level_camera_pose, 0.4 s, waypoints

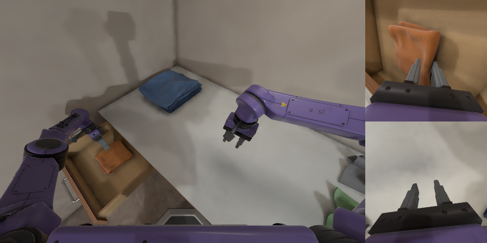R 194 466 272, 0 100 0, -83 0 56, 40. L -444 709 375, 39 85 -35, -64 52 56, 30. Base. Head 0 52. Camera 1428, 0 78 62, 100 0 0
R549616318500600500417500556040 L389677344539585465436552556030 B500500500 E500500

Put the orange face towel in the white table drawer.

R549617318 L388677345539585465436552556030
